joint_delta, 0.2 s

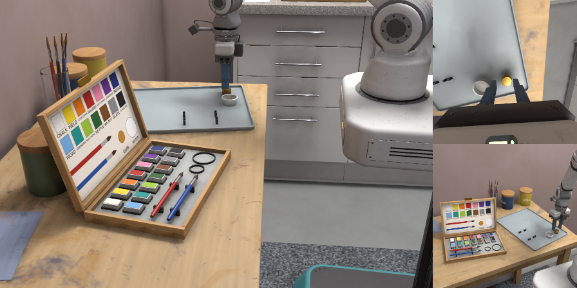R joints 20 32 122 0 27 -23, 474 -150 44, -1 0 -100, 5 -100 0, 36. Torso joints 541. Base. Camera 256 1203 562, 16 -87 -46, -98 -18 -1

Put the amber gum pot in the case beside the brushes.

R502504497500499498500 B500500500
